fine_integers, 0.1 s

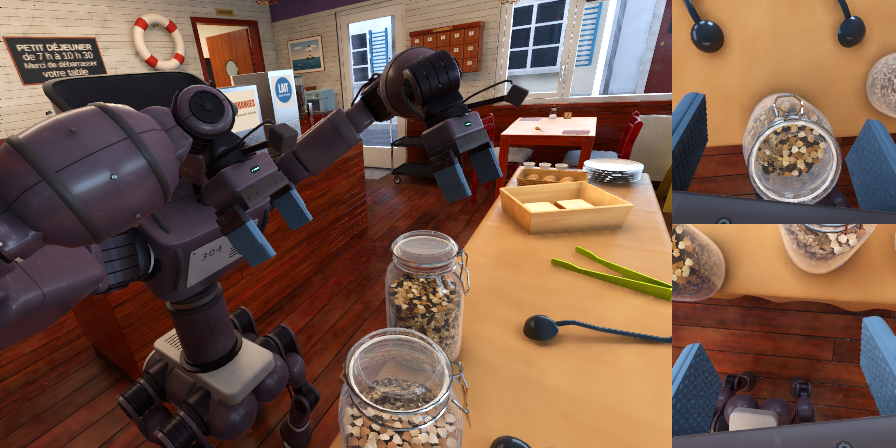R 604 -146 346, 48 12 -87, 23 -97 0, 94. L 782 115 354, 44 -10 -89, -21 -98 0, 94. Camera 915 -432 537, -55 73 -41, 82 57 -10
60449,-14571,34607,-29590,-3452,-7851,9400,78246,11535,35402,29892,-3208,7183,9400

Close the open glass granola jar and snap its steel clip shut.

done
